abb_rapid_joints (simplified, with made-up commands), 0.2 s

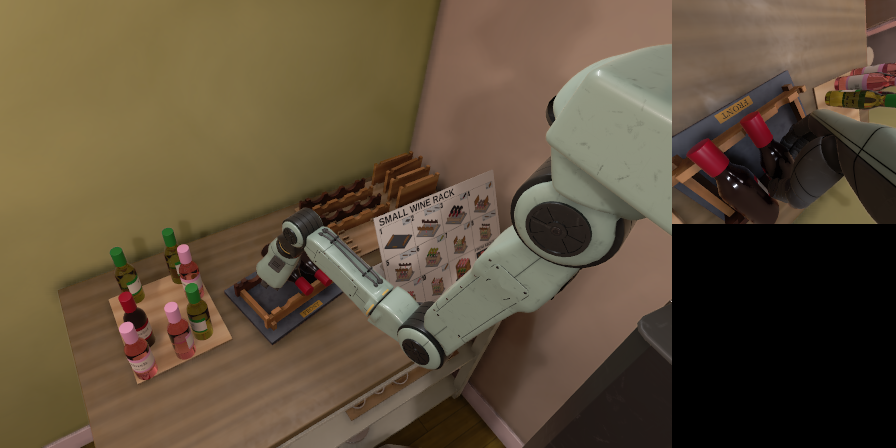R joints -23 9 94 2 -79 -103, 592 182 95, 64 -33 -70, -24 77 -59, 40, tips 20 27 148, 30 85 150, 8 86 150, -13 52 67. Torso joints 833. Base. Camera -141 429 1012, 63 -34 -70, -42 -91 6
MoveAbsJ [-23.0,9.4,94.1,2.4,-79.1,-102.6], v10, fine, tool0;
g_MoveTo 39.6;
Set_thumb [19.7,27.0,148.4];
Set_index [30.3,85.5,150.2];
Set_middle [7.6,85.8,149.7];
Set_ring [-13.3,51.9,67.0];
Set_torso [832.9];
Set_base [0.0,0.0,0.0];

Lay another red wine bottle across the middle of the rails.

MoveAbsJ [-23.0,9.3,94.3,2.5,-79.1,-102.6], v10, fine, tool0;
g_MoveTo 24.7;
Set_thumb [23.0,59.9,138.9];
Set_index [28.6,67.7,145.9];
Set_middle [7.1,70.5,144.5];
Set_ring [-13.3,52.0,67.0];
Set_base [-0.1,0.0,0.0];
